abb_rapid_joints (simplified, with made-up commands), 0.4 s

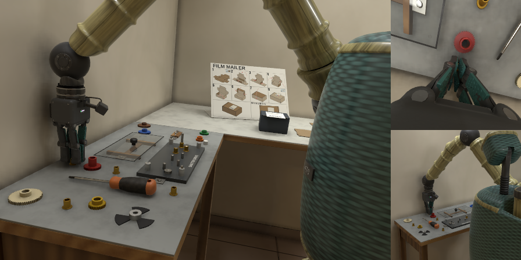R joints 143 -12 7 99 7 -43 14, 753 -64 25, 0 -1 -100, 10 100 -1, 5. Torso joints 449. Base. Camera 405 589 293, 7 -97 -25, -99 -9 9
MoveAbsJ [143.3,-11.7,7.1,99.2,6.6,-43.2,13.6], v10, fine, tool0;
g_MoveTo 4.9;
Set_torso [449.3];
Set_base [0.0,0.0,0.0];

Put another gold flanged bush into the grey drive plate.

MoveAbsJ [144.8,-11.5,7.2,99.1,6.5,-44.8,13.6], v50, fine, tool0;
g_MoveTo 0.0;
